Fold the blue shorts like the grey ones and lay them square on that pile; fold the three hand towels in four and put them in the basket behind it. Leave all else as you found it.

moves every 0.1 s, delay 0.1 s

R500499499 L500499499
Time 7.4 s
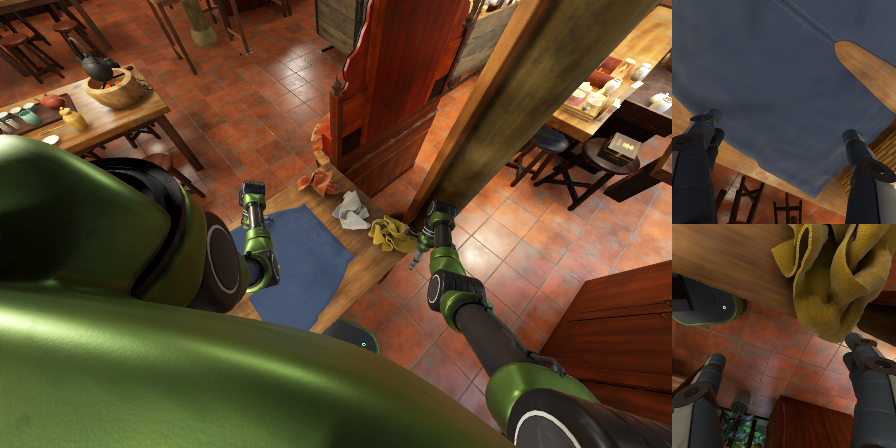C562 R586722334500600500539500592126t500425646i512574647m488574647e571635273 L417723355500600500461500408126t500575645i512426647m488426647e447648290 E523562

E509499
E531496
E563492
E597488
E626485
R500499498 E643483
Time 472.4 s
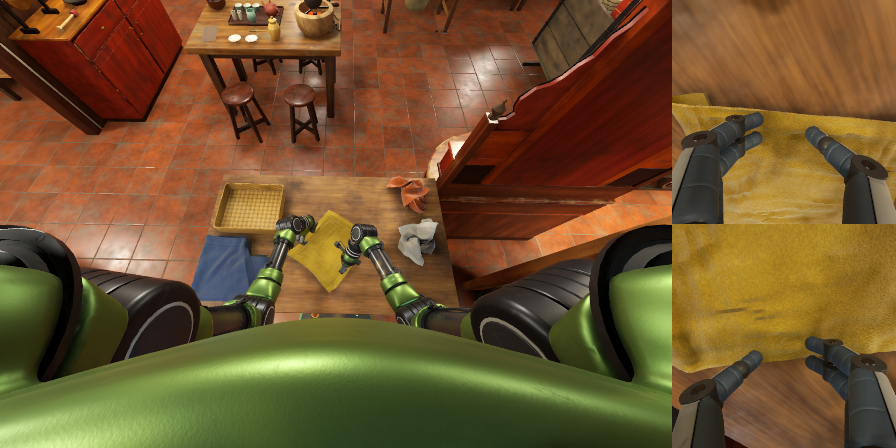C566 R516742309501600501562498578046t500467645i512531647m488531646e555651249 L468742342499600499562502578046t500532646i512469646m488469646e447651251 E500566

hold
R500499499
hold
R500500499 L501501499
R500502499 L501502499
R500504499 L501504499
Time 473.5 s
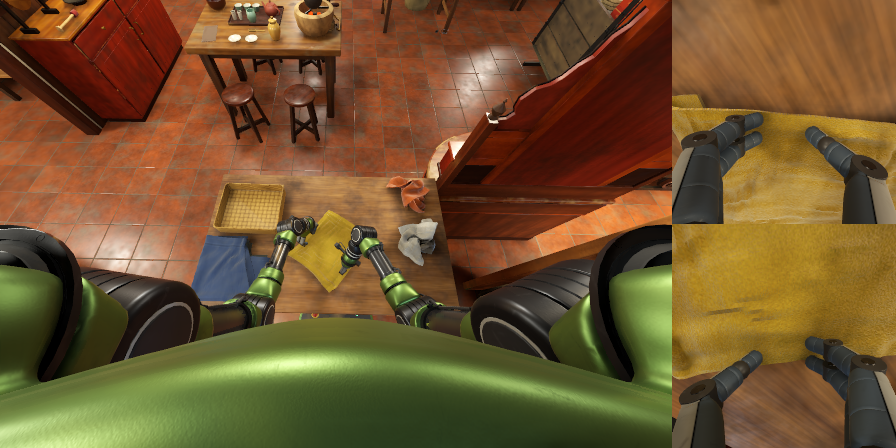C566 R516745309501600501563498578046t500468645i512531647m488531646e554651250 L468745342499600499563501578046t500532645i512469646m488469646e447651252 E500566

R500499499 L500499499
Rt500500501
Lm500500501
hold
hold
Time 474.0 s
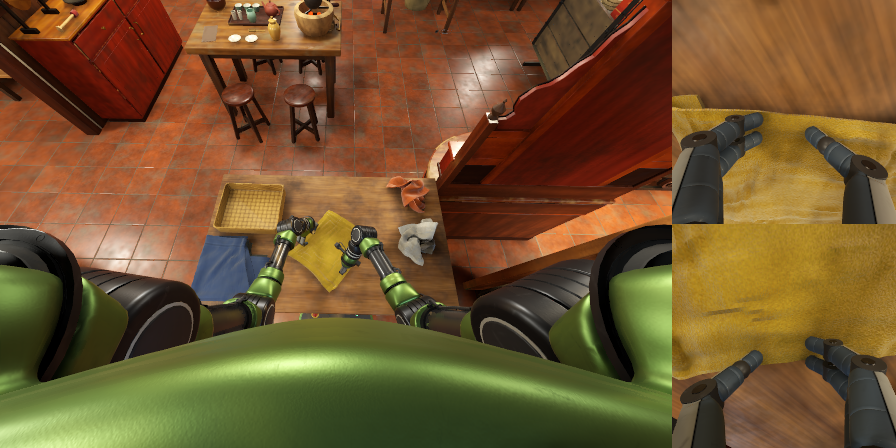C566 R516745309501600501563499578046t500468646i512531647m488531646e555651249 L468745342499600499563501578046t500532645i512469646m488469647e447651252 E500566

hold
hold
R500501500 L500501499
R500502500 L500502499
hold
hold
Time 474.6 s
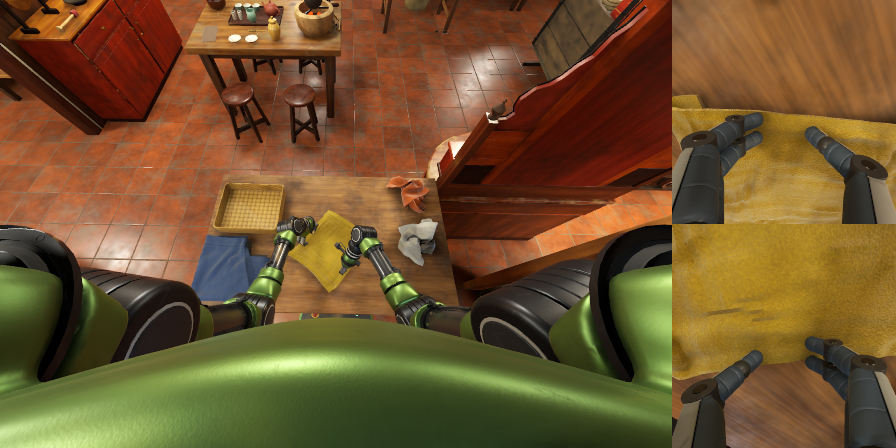C566 R516745309501600501563499578046t500468646i512531647m488531646e554651250 L468745342499600499562501578046t500532645i512469646m488469647e447651252 E500566

L500502499
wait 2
Rt500505499i500496500m500496500 Lt500496500i500504500m500505500
R500502500i500495500 Lt500495500
Rt500505500m500496500 Li500504500
Rt500504500i500495500m500496500 Lt500495500i500504500m500506500
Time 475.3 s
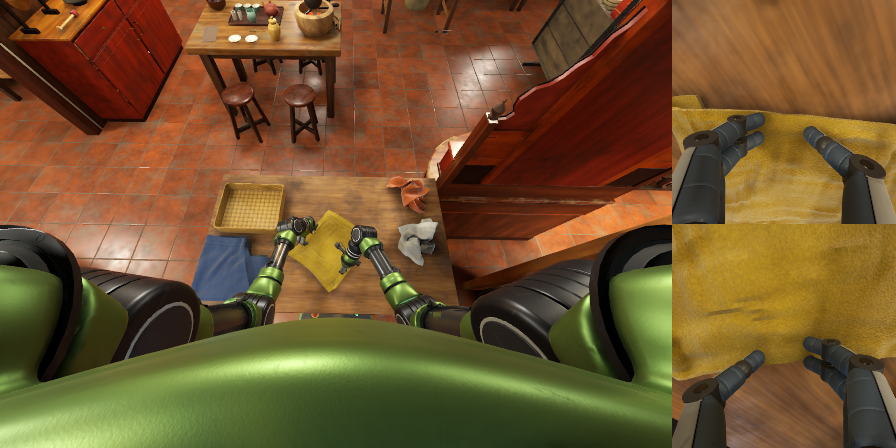C566 R516745309501600501563499578040t500471645i512528647m488528646e554651250 L468745343499600499562501578041t500529645i512472646m488472647e447651253 E500566

Rt500504500i500495500m500496500 Lt500495500i500504500
Rt500505500i500495500m500496500 Lt500495500i500504500m500505500
Ri500495500m500496500 Lt500495500i500504500m500505500
R501502499t500504500i500495500m500496500 Lt500495500i500504500m500505500
Rt500504500i500495500m500496500 Lt500495500i500504500m500505500
